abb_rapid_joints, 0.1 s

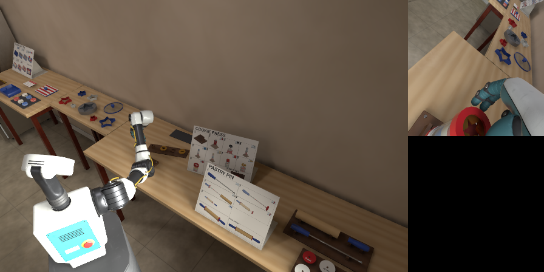R joints 52 29 71 43 -94 -32, 603 -404 231, 0 -1 -100, 88 48 0, 69, tips 14 4 125, 24 89 126, 7 89 125, -10 40 66, -22 39 59. Torso joints 441. Base. Camera -851 -254 1380, 71 -29 -64, -42 -91 -6
MoveAbsJ [51.9,28.9,71.5,43.2,-94.3,-32.2], vmax, fine, tool0;
g_MoveTo 69.4;
Set_thumb [14.5,4.4,124.7];
Set_index [24.2,88.7,125.6];
Set_middle [6.6,88.9,125.2];
Set_ring [-9.9,40.0,66.1];
Set_little [-21.7,39.4,59.1];
Set_torso [440.8];
Set_base [0.0,0.0,0.0];

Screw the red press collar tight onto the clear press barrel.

MoveAbsJ [60.6,28.6,56.7,49.3,-99.9,-54.2], vmax, fine, tool0;
g_MoveTo 69.2;
Set_thumb [14.6,3.9,124.4];
Set_index [24.2,88.5,125.6];
Set_middle [6.4,89.3,125.2];
Set_ring [-10.0,40.0,65.8];
Set_little [-21.5,39.4,59.2];
